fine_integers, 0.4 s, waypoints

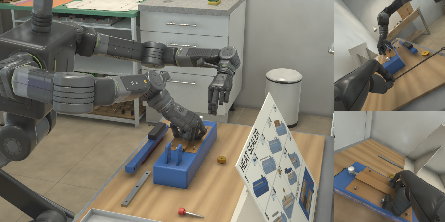R 553 -118 70, 5 22 -97, 99 -16 2, 10, tips 18 29 106, 18 64 108, 7 45 62, -10 43 56, -22 42 51. L 603 119 69, -6 -37 -93, 15 91 -38, 0, tips 13 -42 124, 24 -48 125, 6 -53 125, -10 -42 60, -22 -41 54. Base. Camera 736 -1506 753, -16 91 -39, 98 17 -1
55331,-11844,6994,-22751,-19453,-2760,1008,1802,2946,10622,1836,6398,10813,657,4511,6237,-1042,4330,5590,-2206,4170,5094,60314,11900,6944,-2412,-30396,5953,0,1321,-4182,12391,2371,-4765,12478,600,-5266,12481,-1017,-4157,6016,-2171,-4051,5450,0,0,0

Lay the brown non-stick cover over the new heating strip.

55318,-11816,7080,-22742,-19461,-2760,1144,1811,2898,10621,1818,6460,10810,652,4487,6247,-1079,4287,5542,-2154,4137,5131,60334,11910,6919,-2410,-30391,5959,0,1431,-4569,12274,2378,-4896,12488,594,-5184,12402,-1031,-4145,5937,-2074,-4057,5402,12,-6,0
